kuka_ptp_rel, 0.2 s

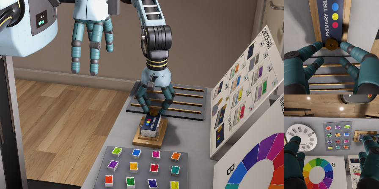R joints 139 79 -110 115 -69 112 129, 365 -348 320, 0 0 -100, 0 100 0, 112, tips 19 -66 131, 19 66 131, -19 66 131, -19 -66 131. L joints 92 -4 -108 68 -83 78 -113, 469 -57 63, 0 9 -100, -100 8 1, 32, tips 18 24 131, 19 -24 131, -19 -23 131, -19 24 131. Torso joints 638. Base. Camera 579 -1092 611, -13 89 -44, 99 16 3

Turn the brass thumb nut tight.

L: PTP_REL {A1 -0.27, A2 0.17, A3 0.26, A4 -0.05, A5 1.93, A6 -0.04, A7 23.22}
L: GRIP(31.6)
